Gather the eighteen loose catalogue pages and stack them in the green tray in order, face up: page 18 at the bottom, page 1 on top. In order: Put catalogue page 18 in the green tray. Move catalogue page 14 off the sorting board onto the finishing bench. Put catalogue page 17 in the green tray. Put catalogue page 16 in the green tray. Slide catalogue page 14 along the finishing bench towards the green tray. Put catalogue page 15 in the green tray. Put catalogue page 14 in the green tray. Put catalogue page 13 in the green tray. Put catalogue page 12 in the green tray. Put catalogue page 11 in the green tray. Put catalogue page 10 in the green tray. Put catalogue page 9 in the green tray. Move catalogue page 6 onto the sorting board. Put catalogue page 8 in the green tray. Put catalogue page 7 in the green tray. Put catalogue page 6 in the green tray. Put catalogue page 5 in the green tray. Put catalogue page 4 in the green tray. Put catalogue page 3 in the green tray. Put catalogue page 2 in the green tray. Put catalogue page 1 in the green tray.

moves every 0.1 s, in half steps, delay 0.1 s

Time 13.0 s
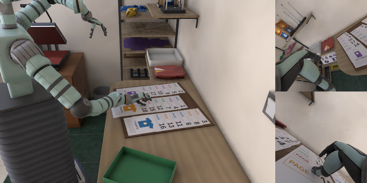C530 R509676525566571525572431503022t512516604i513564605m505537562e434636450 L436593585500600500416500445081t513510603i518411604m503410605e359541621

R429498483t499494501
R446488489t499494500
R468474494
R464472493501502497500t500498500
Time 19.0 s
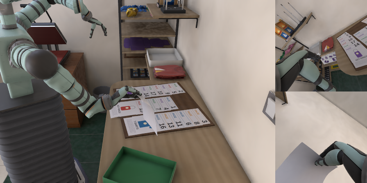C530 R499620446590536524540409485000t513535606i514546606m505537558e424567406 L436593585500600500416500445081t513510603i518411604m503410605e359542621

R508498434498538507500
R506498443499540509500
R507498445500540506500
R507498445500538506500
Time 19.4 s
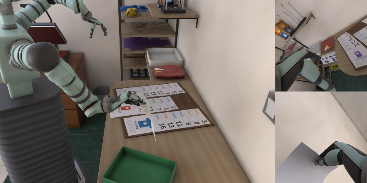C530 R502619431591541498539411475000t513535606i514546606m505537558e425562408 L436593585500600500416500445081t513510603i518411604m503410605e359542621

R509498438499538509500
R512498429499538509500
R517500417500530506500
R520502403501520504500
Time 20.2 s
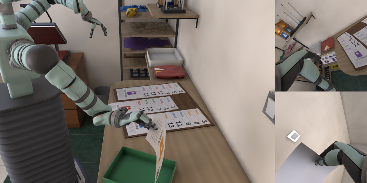C530 R511623396583547469534414462000t513535606i514546606m505537558e425563407 L436593585500600500416500445081t513510603i518411604m503410605e359542621

hold
hold
hold
hold
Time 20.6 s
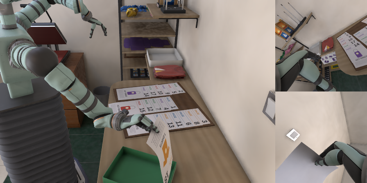C530 R512623395583547469534414462000t513535606i514546606m505537558e425565406 L436593585500600500416500445081t513510603i518411604m503410605e359542621

hold
hold
hold
hold
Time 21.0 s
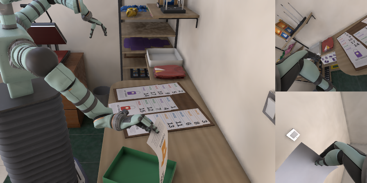C530 R512623395583547469534414462000t513535606i514546606m505537558e425565406 L436593585500600500416500445081t513510603i518411604m503410605e359542621

R496496501
R494502502
R489538499
R479578501
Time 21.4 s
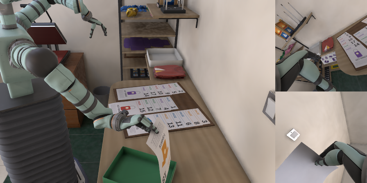C530 R512625395583547469534414462000t513535606i514546606m505537558e424565406 L436593585500600500416500445081t513510603i518411604m503410605e359542621

R452574514500502500500
R425548529
R417536536501502502500
R417540536501502504500
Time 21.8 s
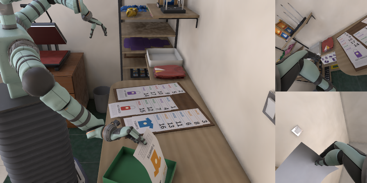C530 R498641400582548468534415461000t513535606i514546606m505537558e420579401 L436593585500600500416500445081t513510603i518411604m503410605e359542621

R428552532503502509500
R442568523508504516500
R463580514509504522500
R482584508511502526500
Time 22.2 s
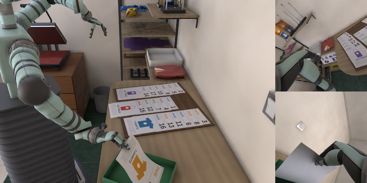C530 R485656405575558468543421456000t513535606i514546606m505537558e416589398 L436593585500600500416500445081t513510603i518411604m503410605e359542621

R492570503510500524500
R498548501508500516500
R498524501505500509500
hold
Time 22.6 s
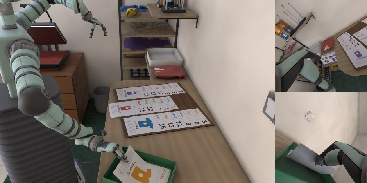C530 R485669405567569471552429452000t513536606i514546606m505537558e415595399 L436593585500600500416500445081t513510603i518411604m503410605e359542621

hold
R498496501
hold
R498494501t500502499i500496499
R492490503t500490500i499507500m500500502
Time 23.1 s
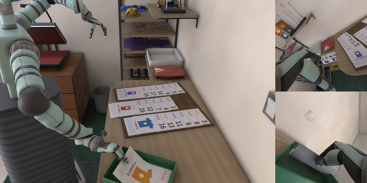C530 R485669405566569472553430452000t513536606i514546606m505537558e415595399 L436593585500600500416500445081t513510603i518411604m503410605e359542621

R466484513t501484499i499516499m500500504
R442480528t501481499i499518499
R442478547t500486499i499512499
R457478567
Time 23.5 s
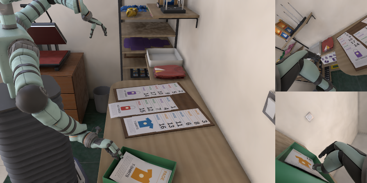C530 R475666411566569472553430452019t513518605i513562605m505537562e414592398 L436593585500600500416500445081t513510603i518411604m503410605e359542621

R486482585499492498500
R515490596499484496500
R527494607498480494500e513558521
R531494618498476494500
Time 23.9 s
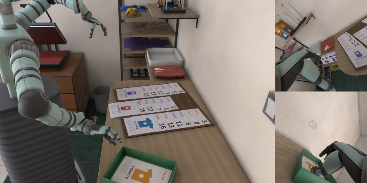C530 R476664429569568476555429456023t513515605i513564605m505537562e414599399 L436593585500600500416500445081t513510603i518411604m503410605e359542621

R533494624498474494500
R533494626498474494500
R533494626500474494500
R533494626501474496500
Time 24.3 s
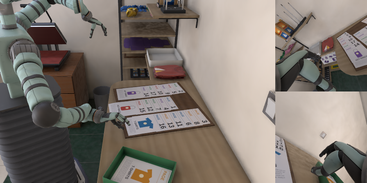C530 R484663457575565488559426468023t513515605i513564605m505537562e418614406 L436593585500600500416500445081t513510603i518411604m503410605e359542621

R533496626501474497500
R533496624501474497500
R533498624501474497500e542532568
R533500626500474500500
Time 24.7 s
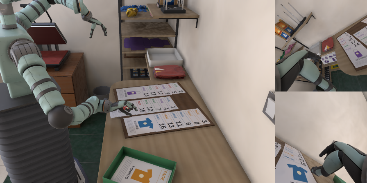C530 R492663484578563502562425478023t513515605i513564605m505537562e424626419 L436593585500600500416500445081t513510603i518411604m503410605e359542621

R533500626500474500500
R533502624501474502500
R533504624501474502500
R533506624501474502500
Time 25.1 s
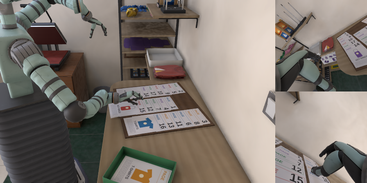C530 R500664512576563516565425490023t513515605i513564605m505537562e433631436 L436593585500600500416500445081t513510603i518411604m503410605e359542621

R533508626499474504500
R533508626499474504500
R533510624499474504500
R534512621498474507500
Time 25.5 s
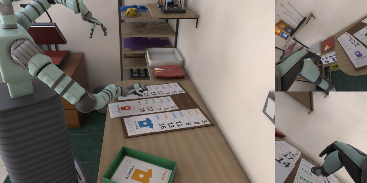C530 R508667540570565529567426503023t513515605i513564605m505537562e439633456 L436593585500600500416500445081t513510603i518411604m503410605e359541621

R531512614498476507500
R525514601496480508500
R519514578496484508500
R514514554497488505500
